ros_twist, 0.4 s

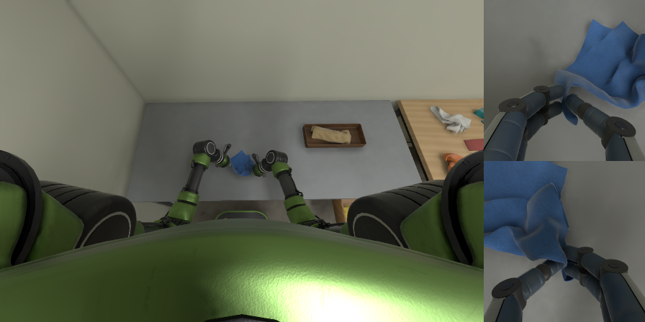R 399 -93 849, 25 0 -97, 50 -86 13, 0, tips 0 -10 145, 12 6 147, -12 7 147. L 441 98 903, 34 0 -94, -53 -83 -19, 0, tips 0 10 146, 12 -8 147, -12 -8 147. Base. Head 0 69. Camera 88 0 1802, 36 0 -93, 0 -100 0

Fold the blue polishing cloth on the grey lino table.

right_twist: {linear: {x: 0.000, y: -0.001, z: -0.001}, angular: {x: 0.00, y: 0.02, z: -0.02}}
right_gripper: {position: 0.000}
right_thumb: {thumb_x: 0.000, thumb_y: 0.000, thumb_z: 0.000}
right_index: {index_x: 0.000, index_y: 0.000, index_z: 0.000}
right_middle: {middle_x: 0.000, middle_y: 0.000, middle_z: 0.000}
left_twist: {linear: {x: 0.000, y: 0.000, z: -0.001}, angular: {x: 0.00, y: 0.00, z: 0.00}}
left_gripper: {position: 0.000}
left_thumb: {thumb_x: 0.000, thumb_y: 0.000, thumb_z: 0.000}
left_index: {index_x: 0.000, index_y: 0.000, index_z: 0.000}
left_middle: {middle_x: 0.000, middle_y: 0.000, middle_z: 0.000}
cmd_vel: {linear: {x: 0.000, y: 0.000}, angular: {z: 0.000}}
head: {pan: 0.00, tilt: 0.00}
